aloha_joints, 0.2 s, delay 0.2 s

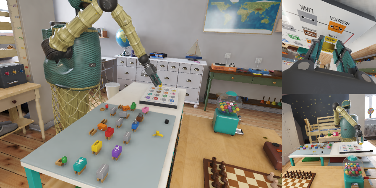R joints 130 -16 53 108 -107 -39 110, 601 335 72, 52 25 -82, -43 90 0, 38. Torso joints 523. Base. Camera 1306 -755 441, -59 73 -34, 77 64 5
[2.271, -0.272, 0.929, 1.882, -1.868, -0.684, 1.915, 0.34, 0.523, 0.000, 0.000, 0.000]

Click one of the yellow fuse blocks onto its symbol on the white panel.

[2.212, -0.256, 0.948, 1.876, -1.925, -0.732, 1.929, 0.24, 0.523, 0.000, 0.000, 0.000]
